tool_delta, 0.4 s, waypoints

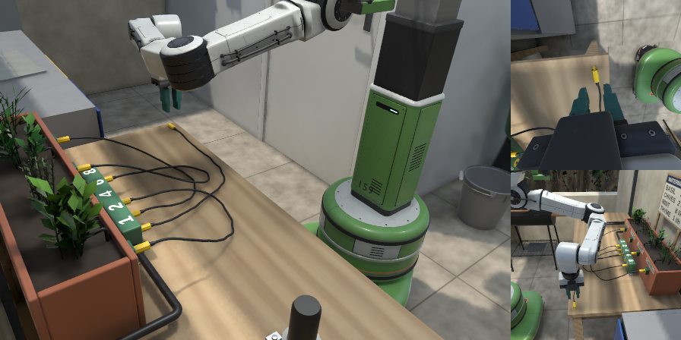R -225 534 1195, 0 100 0, 75 0 66, 26. Base. Camera 613, 3 53 85, 100 -5 0

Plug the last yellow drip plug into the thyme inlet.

R499501568500500501500 B500500500
